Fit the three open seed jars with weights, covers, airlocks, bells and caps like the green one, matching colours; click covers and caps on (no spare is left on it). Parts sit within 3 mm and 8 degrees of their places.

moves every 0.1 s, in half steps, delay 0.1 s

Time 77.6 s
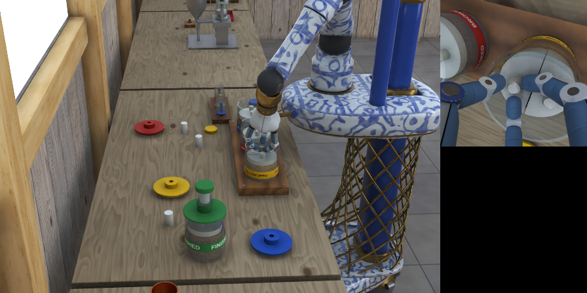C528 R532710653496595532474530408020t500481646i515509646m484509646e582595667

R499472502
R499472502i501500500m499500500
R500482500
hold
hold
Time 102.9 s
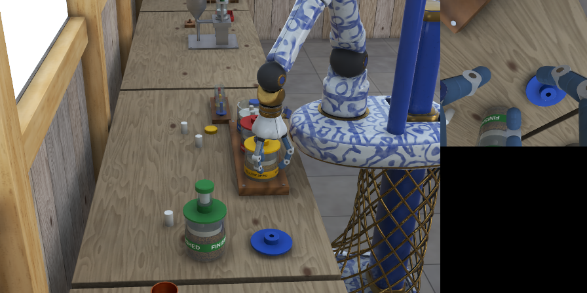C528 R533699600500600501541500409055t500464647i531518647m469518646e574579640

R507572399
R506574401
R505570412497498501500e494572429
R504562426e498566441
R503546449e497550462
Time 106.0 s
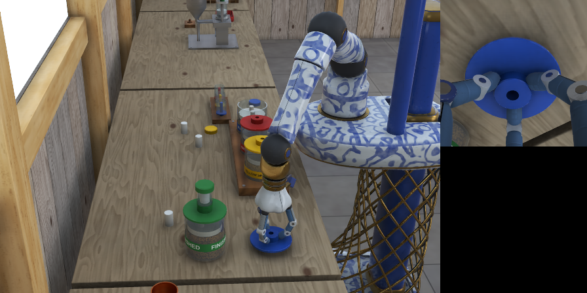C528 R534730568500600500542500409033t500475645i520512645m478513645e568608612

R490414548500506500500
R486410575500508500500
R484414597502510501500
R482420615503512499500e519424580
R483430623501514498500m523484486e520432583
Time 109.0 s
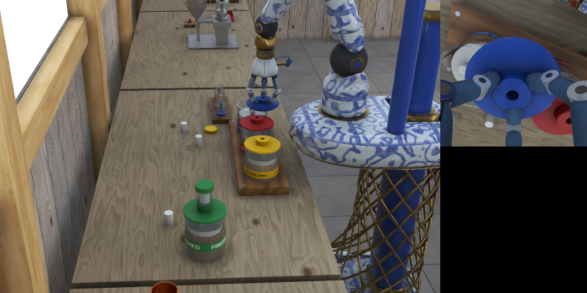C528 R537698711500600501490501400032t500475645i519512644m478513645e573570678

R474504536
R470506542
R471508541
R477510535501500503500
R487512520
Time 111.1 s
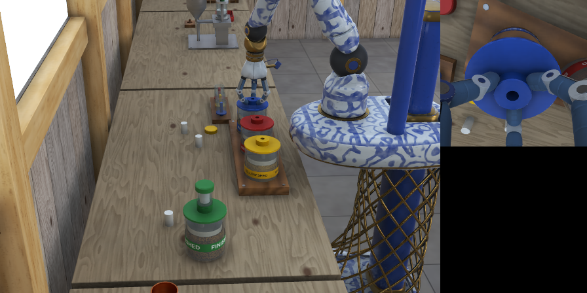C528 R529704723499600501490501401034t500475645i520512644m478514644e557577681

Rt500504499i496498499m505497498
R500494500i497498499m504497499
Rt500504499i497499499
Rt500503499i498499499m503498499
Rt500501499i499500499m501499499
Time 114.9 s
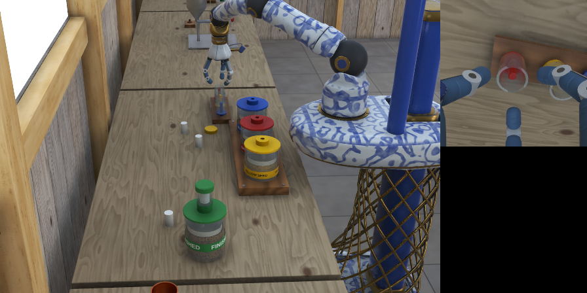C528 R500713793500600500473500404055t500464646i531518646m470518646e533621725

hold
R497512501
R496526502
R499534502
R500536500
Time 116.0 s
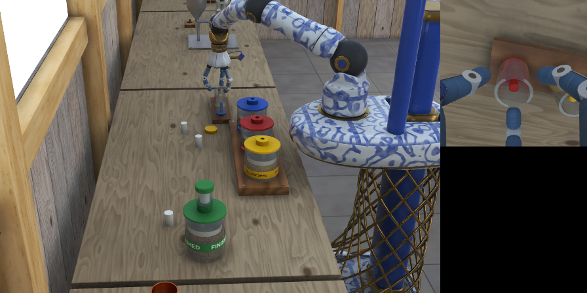C528 R499720793500600500473500404055t500464646i531518646m470518646e532625726

Rm504498500
Rt500505500i496497500m504498500
Rt500502500i497498500m504498500
Rt500499500i500499500m504497500
Rt500503499i496497499m503498499
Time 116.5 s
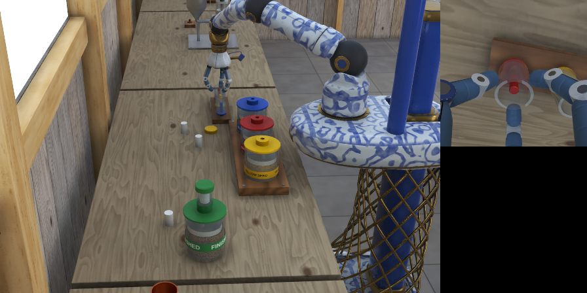C528 R500721793500600500473500404039t500473647i523514647m476514646e532625726

Rt500507497i491495496m507496497
R500494500t500507498i493496497m505497498
R500484500i493496497m505497498
R500468500t500506498i493495497m506497497
R501452498e502478487
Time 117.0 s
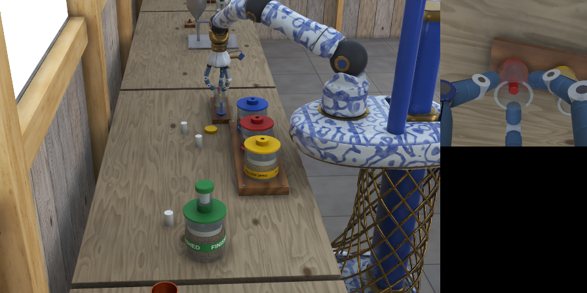C528 R500718793500600500473500404035t500474646i522513646m478513646e533623726

R504432486m505497498
R509414468
R517406442
R524406417t500507498i492494497m507496498
R531418398499500497500t500508497i491493496m508495497e526404407
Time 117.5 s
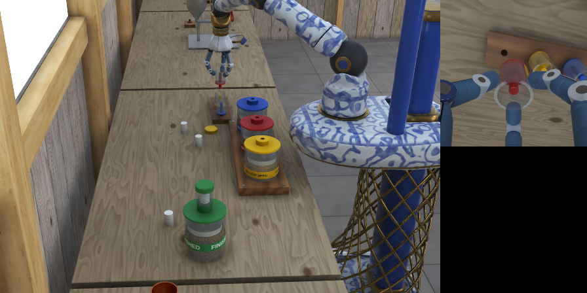C528 R502700786499600501473500404035t500475646i522513646m478513645e535609717

R535432386i490493496e533410402
R535446382e547418407
R536456377i491493496e558424412
R538462374i491494496m507496497e570432417
R540468371e581438424
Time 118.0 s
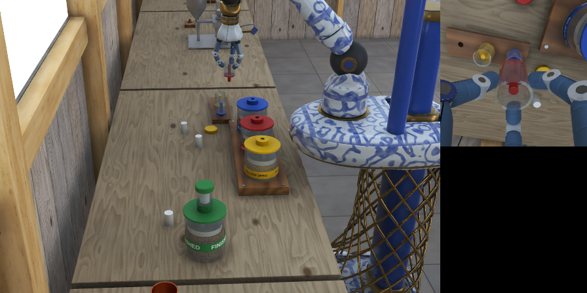C528 R510683756499600501473501404035t500475646i522513646m478513646e546585692

R539474372
R538478370
R538486370
R539490368498502499500i492493496
R539496368
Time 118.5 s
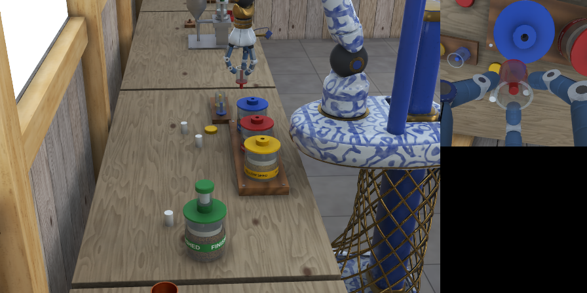C528 R520677722500600501473500404035t500475646i522513646m478513645e573570677

R538504374
R533512388
R529518406
R520522437
R511524462
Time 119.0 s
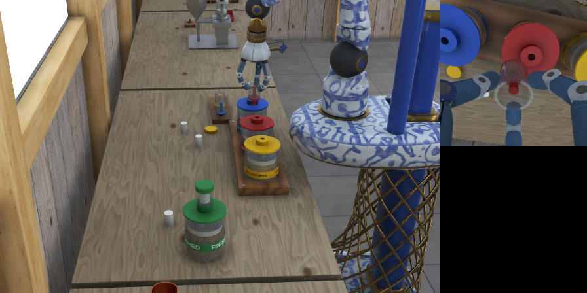C528 R530679689500600501472501404035t500475646i522513646m478513645e594567684

R504516483
Rt500505499i494495498m503497499
hold
hold
R500506500t500505498i495496498m503498499
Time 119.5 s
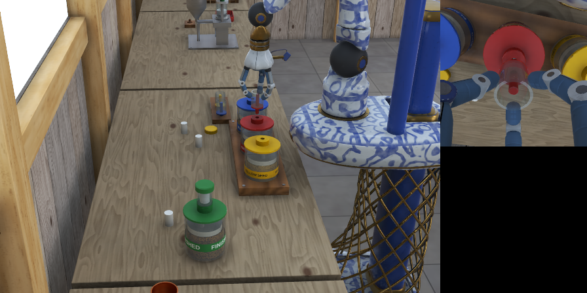C528 R531682686500600500472500404035t500474646i522513646m477513646e592567683

R502512501497500501500
R502518501t500504498i496496498m502499499
R502522501
R500524500
R500524500t500505498i495495498m504498499
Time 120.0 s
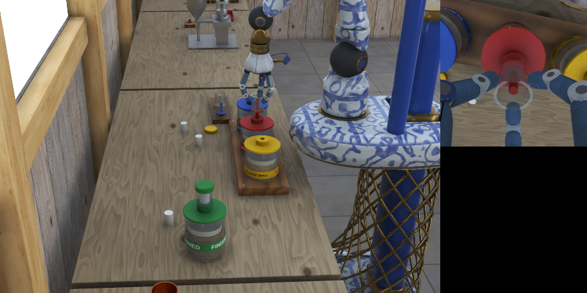C528 R531687686500600499472499404036t500474646i522513646m477513646e588567679

R500522500t500506498i494495497m505497498
R500518500t500507498i493494497m506497498
R499510502
hold
hold
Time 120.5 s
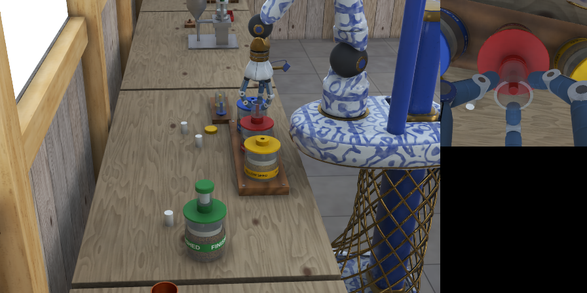C528 R531691686500600499472499404035t500475646i522513646m477513646e584568676

hold
R500502500t500503499i496497499m503498499
Rt500500499i499500500m501500500
R500502500t500499500i501500500m499501500
Rt500498500i502501500m498501500
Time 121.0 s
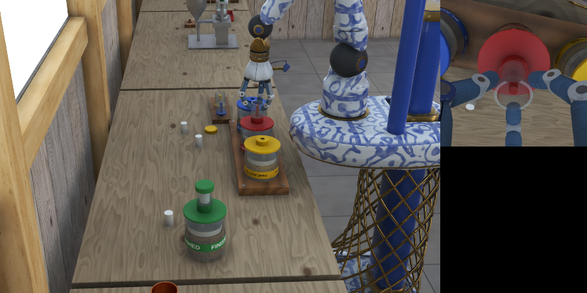C528 R531692686500600499472499404038t500473646i523514646m476514646e583568676

R500500500t500498500m498501500
R500496500t500497500i503501500m497501500
R500482500t500493500i507504500m494504500
R501468503t500493500
R495456518m496503501
R487452537m498501501
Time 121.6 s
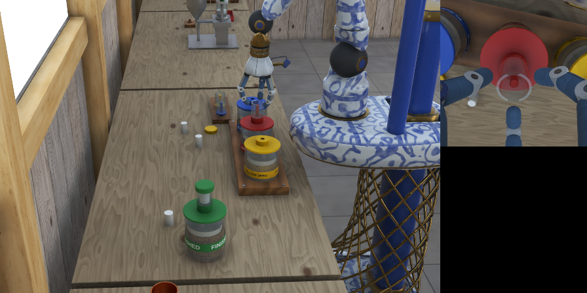C528 R531687687500600499472499404052t500466646i529517647m471517646e587567679

R476466568i501500500
R466482595m499500500
R458500614
R457514623503498499500e384526462
R456526624
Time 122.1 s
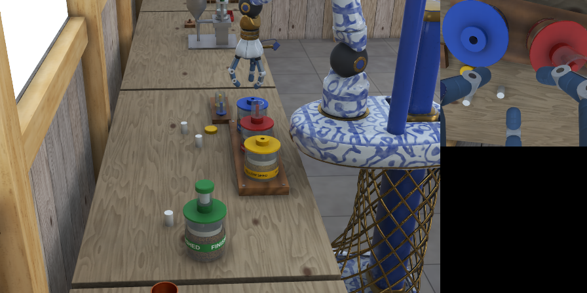C528 R523681709500600498472498404055t500464646i531518647m469518647e581568678

R456534624
R459542624
R458546621
R458548618e413566567
R459552617e421574572
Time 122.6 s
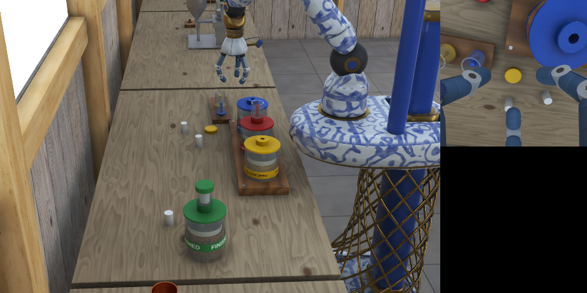C528 R512691742501600499473499404055t500464646i531518647m469518646e550581684

R461558613
R462562609
R468560592
R474556572
R482548546
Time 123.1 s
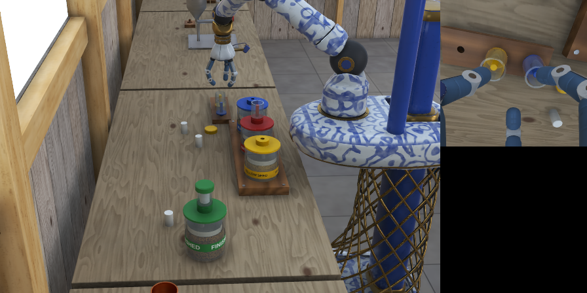C528 R503706770501600499473499404055t500464646i531518647m469518646e534602705

R490538527
R495522511
hold
hold
hold
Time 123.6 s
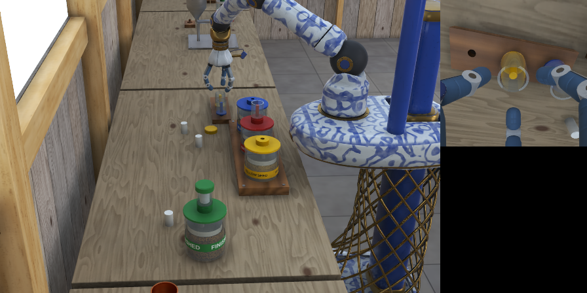C528 R501712776500600500473500404055t500464646i531518647m469518646e531610712

R498512499
R498526499e488518499
R499536502501500498500
R500538500
R501524498
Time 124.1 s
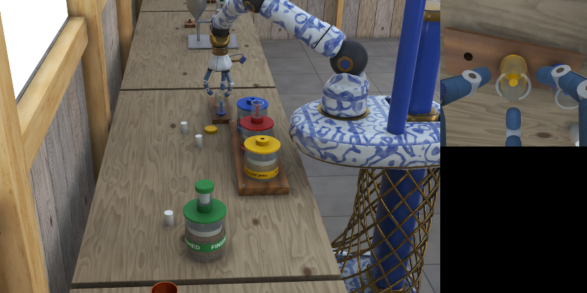C528 R501719776501600500473500404055t500464646i531518647m469518646e529614713

hold
hold
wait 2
R499502502t500505500i495497500m505498500
Rt500510500i491495500m509495500
Rt500505499i493496498m507496498
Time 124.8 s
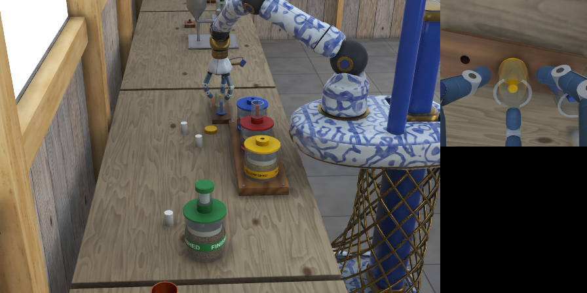C528 R501720776500600500473500404054t500465646i530517647m469517646e529615713

Rt500500501i499499500m501499500
Rt500503500i498499500m503498500
Rt500506499i493496498m507496498
Rt500516494i481489492m519489492
Rt500500501i500499500m500500501
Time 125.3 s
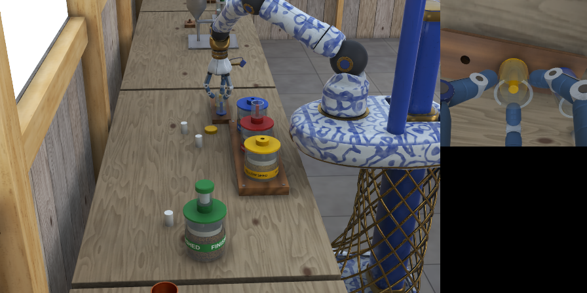C528 R501721776500600500473500404036t500473646i522513646m478513646e529615713

R500494500t500507498i491495497m508496497
R500484500t500514495i483490492m516491493
R501468498m517490491
R501454496t500512496i486491494m514492494
R501434488t500509496i489492495m511494495
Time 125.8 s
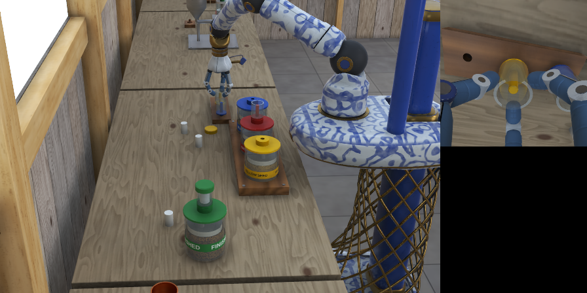C528 R501717776500600500473500404034t500474646i521513646m479512646e530613712

R501414477t500508497i490493496m509495497
R503404452500500500500t500507497i492494496m507496497e525436444
R505404427i492495497e529430428
R505412405t500507498m507496497
R508422393
